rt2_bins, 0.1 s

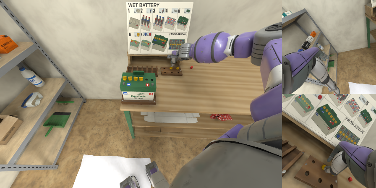R 558 -520 925, 16 -11 -98, 84 -51 19, 7, tips 14 31 124, 16 63 125, 6 43 74, -10 40 66. L 331 398 1095, 0 0 -100, -100 0 0, 96, tips 15 12 123, 21 -106 124, 4 -106 125, -13 -107 122. Base. Head -27 53. Camera 122 -34 1369, 53 -28 -80, -46 -89 0

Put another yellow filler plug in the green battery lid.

0 129 126 124 129 127 129 235 128 128 128 128 128 128 128 128 128 128 128 128 128 128 128 128 128 128 0 128 128 128 128 128 128 128 128 128 128 128 128 128 128 128 128 128
